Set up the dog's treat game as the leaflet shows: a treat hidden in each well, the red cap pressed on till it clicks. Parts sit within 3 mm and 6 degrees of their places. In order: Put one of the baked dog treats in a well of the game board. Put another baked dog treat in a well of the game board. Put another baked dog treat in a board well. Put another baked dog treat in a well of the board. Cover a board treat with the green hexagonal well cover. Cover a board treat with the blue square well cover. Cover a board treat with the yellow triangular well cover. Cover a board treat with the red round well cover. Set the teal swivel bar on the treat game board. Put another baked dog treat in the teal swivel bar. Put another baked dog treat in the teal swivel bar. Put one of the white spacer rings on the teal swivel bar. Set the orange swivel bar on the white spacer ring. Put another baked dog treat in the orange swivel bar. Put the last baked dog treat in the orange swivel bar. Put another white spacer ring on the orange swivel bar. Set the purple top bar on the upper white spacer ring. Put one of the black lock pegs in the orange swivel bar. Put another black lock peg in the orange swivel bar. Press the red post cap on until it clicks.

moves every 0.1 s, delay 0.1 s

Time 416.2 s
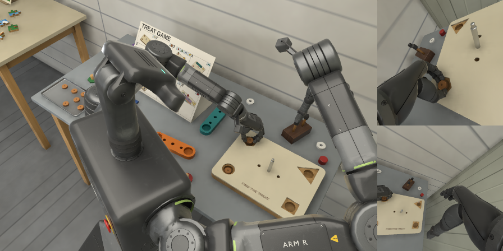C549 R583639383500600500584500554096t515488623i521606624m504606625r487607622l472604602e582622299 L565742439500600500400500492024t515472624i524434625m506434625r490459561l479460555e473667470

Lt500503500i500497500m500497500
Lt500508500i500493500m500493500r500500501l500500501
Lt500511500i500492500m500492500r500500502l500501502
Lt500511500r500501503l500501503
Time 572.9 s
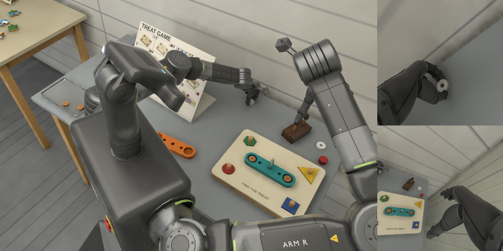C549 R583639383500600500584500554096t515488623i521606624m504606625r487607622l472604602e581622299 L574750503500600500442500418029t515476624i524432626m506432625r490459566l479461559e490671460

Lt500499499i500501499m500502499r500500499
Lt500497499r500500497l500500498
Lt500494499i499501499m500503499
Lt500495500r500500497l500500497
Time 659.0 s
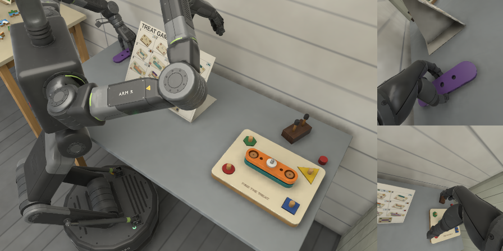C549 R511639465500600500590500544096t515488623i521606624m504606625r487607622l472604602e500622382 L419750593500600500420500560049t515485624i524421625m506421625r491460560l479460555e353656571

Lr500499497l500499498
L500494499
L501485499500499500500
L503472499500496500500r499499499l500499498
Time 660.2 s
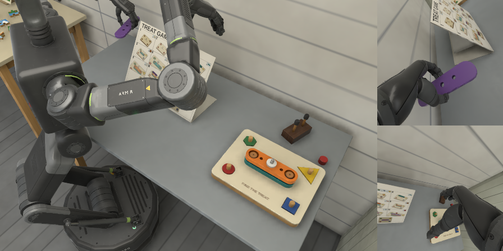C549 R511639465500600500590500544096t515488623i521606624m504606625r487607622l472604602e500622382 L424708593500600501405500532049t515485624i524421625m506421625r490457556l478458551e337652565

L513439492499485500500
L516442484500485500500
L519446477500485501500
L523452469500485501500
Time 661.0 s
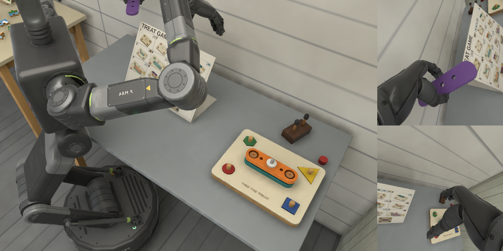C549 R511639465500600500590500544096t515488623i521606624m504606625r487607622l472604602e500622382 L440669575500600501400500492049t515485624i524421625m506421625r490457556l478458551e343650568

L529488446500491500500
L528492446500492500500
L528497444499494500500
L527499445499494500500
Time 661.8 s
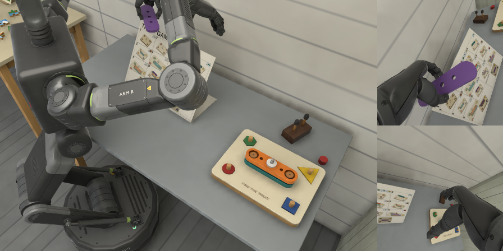C549 R511639465500600500590500544096t515488623i521606624m504606625r487607622l472604602e500622382 L462665534500600500404500474049t515485624i524421625m506421625r490457556l478458551e375637573

Le510496498
hold
hold
hold
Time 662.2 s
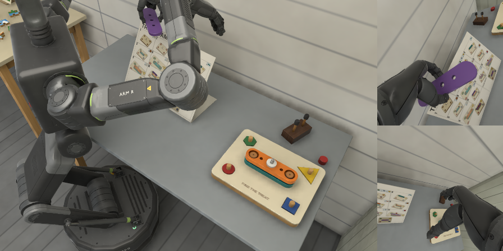C549 R511639465500600500590500544096t515488623i521606624m504606625r487607622l472604602e500622382 L464665530500600500404500473049t515485624i524421625m506421625r490457556l478458551e381635573

hold
Lt501476495m500510498
B501498500
R499499499 B503493499
L500498498 B507485497
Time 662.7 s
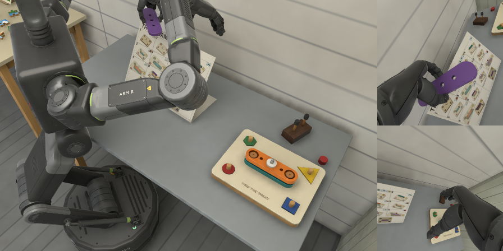C549 R511639465500600500590500544096t515488623i521606624m504606625r487607622l472604602e501622382 L464665531500600500404500473049t514484624i524421625m507421625r490457556l478458551e381635573

B511476495
B514468494
B517461493
B521454491
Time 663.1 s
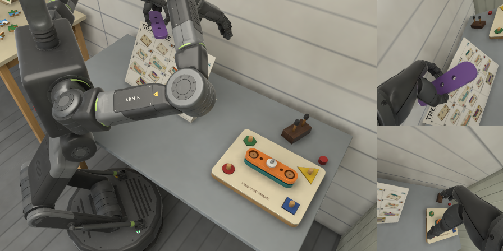C549 R519639458500600500591500542096t515488623i521606624m504606625r487607622l472604602e507622374 L472665523500600500403500474049t514484624i524421625m507421625r490457556l478458551e391635566

B523449490
B525444489
B526440488
B528436487
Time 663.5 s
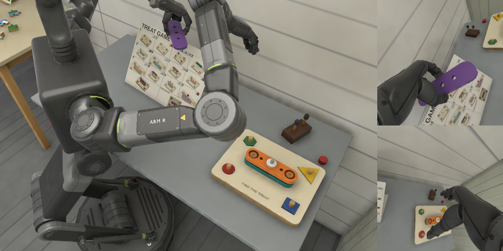C549 R537639439500600500592500540096t515488623i521606624m504606625r487607622l472604602e523622356 L493665506500600500403500477049t514484624i524421625m507421625r490457556l478458551e412635552

B528436487
B530434487
B529434488
B528436488
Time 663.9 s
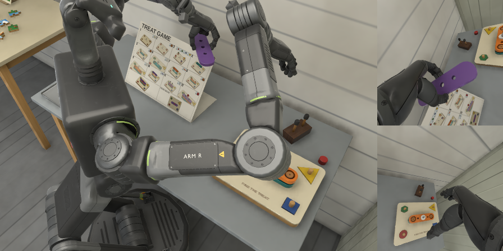C549 R560639414500600500593500536096t515488623i521606624m504606625r487607622l472604602e542622332 L518665482500600500402500480049t514484624i524421625m507421625r490457556l478458551e439635532

B527438488
Lt503476495 B526441488
B524446490
B522452491
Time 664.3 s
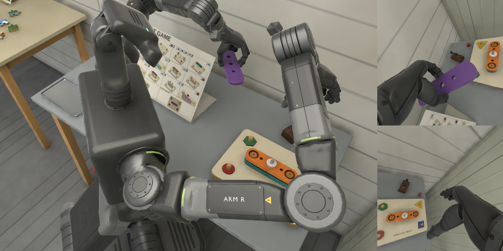C549 R581639389500600500594500533096t515488623i521606624m504606625r487607622l472604602e560622308 L541665459500600500401500484049t514484624i524421625m507421625r490457556l478458551e463635511

B520457492
B516464493
B513471494
B509479496
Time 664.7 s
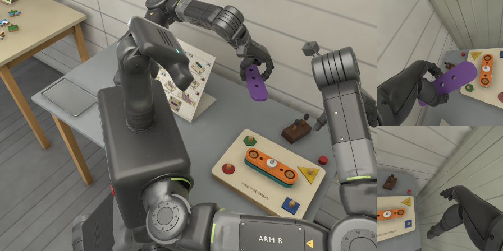C549 R595639371500600501595500531096t515488623i521606624m504606625r487607622l472604602e573622291 L558665442500600500401500486049t514484624i524421625m507421625r490457556l478458551e480635496

L497499502 B506488497
hold
hold
hold
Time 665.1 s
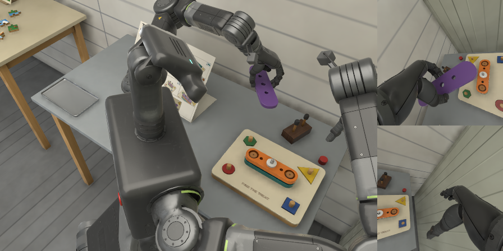C549 R600639365500600501595500530096t515488623i521606624m504606625r487607622l472604602e576622285 L563665436500600500401500487049t514484624i524421625m507421625r490457556l478458551e486635492

hold
hold
L503506491500496500500
R499499498 L506515484500491500500
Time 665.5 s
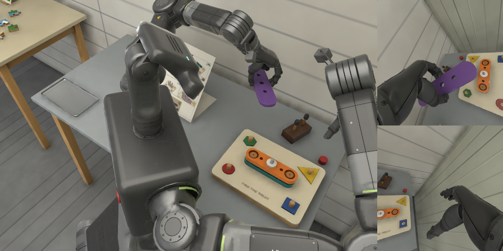C549 R599639366500600500595500530096t515488623i521606624m504606625r487607622l472604602e576622286 L562665438500600500401500487049t514484624i524421625m507421625r490457556l478458551e486635492

L509526477500485500500
L512531473500482500500
L513535470500480500500
L514535469501479500500
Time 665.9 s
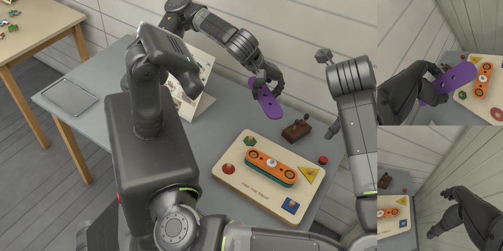C549 R599639366500600500595500530096t515488623i521606624m504606625r487607622l472604602e576622286 L566675430500600500405500469049t514484624i524421625m507421625r490457556l478458551e498635488

L514536469501479500500e554503468
L514536469500479500500
L513537470500479499500
L513538470500479499500e545516460
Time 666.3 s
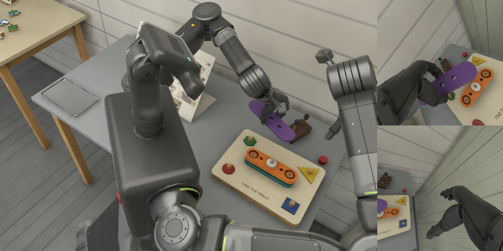C549 R599639366500600500595500530096t515488623i521606624m504606625r487607622l472604602e576622286 L572690418499600500417500444049t514484624i524421625m507421625r490457556l478458551e520637476

L512540471500480500500e540512456
L511539474500482500500e533512458
L508535481500487500500e523515469
L504526490500492499500t504476495
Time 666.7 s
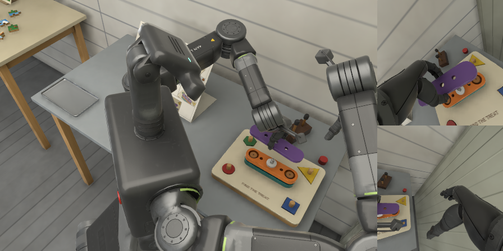C549 R599639366500600500595500530096t515488623i521606624m504606625r487607622l472604602e576622286 L578706406499600500436500423049t514484624i524421625m507421625r490457556l478458551e536642460

L500514497
hold
hold
hold
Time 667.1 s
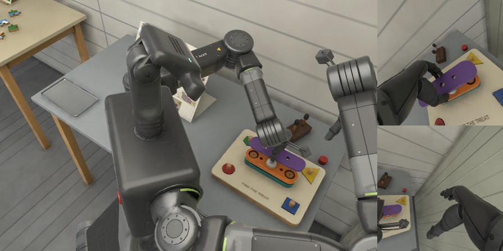C549 R599639366500600500595500530096t515488623i521606624m504606625r487607622l472604602e576622286 L579713404500600500442500419049t516484624i524421625m507421625r490457556l478458551e539647455

hold
Lt501476495
hold
L499499502
hold
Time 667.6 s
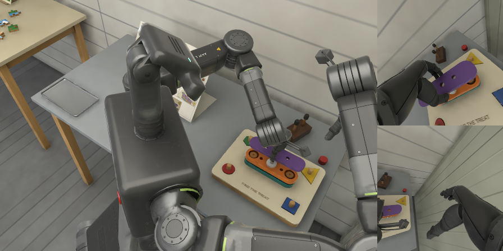C549 R599639366500600500595500530096t515488623i521606624m504606625r487607622l472604602e576622286 L579713404500600500442500419049t515484624i524421625m507421625r490457556l478458551e539647455

hold
hold
L498508501
L497517501
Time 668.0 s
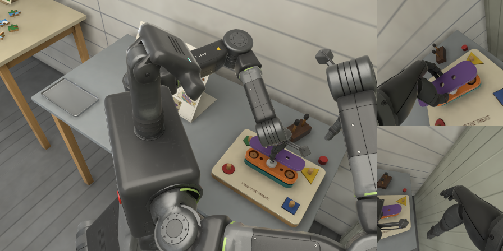C549 R599639366500600500595500530096t515488623i521606624m504606625r487607622l472604602e576622286 L579714404500600500442500419049t515484624i524421625m507421625r490457556l478458551e539647456

L497520502500501500500
L498516501
L499512501
L499510500
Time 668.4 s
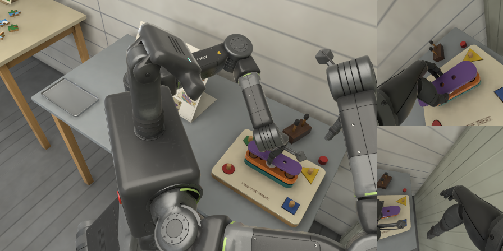C549 R599639366500600500595500530096t515488623i521606624m504606625r487607622l472604602e576622286 L578721405500600500441500419049t515484624i524421625m507421625r490457556l478458551e539651456

L499509500
L499508500
L499508500
L499507500t501477495e501501498
